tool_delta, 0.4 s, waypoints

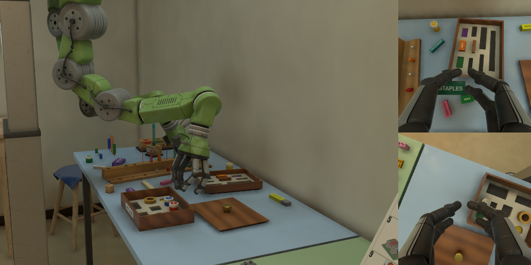R -38 444 1291, -24 94 -24, -71 0 70, 10, tips 18 -13 147, 18 13 147, -18 29 147, -18 -31 147. L -25 463 1663, 47 84 26, 39 6 -92, 10, tips 18 13 147, 18 -13 147, -18 -63 146, -18 8 146. Base. Camera 572, 0 21 98, 100 -1 0

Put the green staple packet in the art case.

R500500500500500500501t500500500i500501501m500500500r500500500 L501501500500500500499t500500500i500499500m500511502r500490496 B405434500
